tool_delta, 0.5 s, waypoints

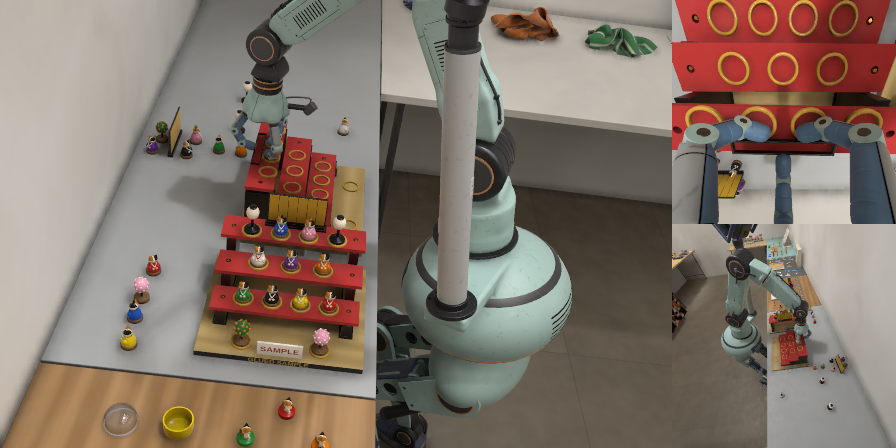R -47 934 1360, 0 100 0, -54 0 -84, 32, tips 0 -25 132, 20 11 132, -22 12 132. Base. Camera 1808, 7 63 77, 99 -11 0

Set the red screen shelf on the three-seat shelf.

R499499507501499499485t500505497i492499496m509494494 B500500500
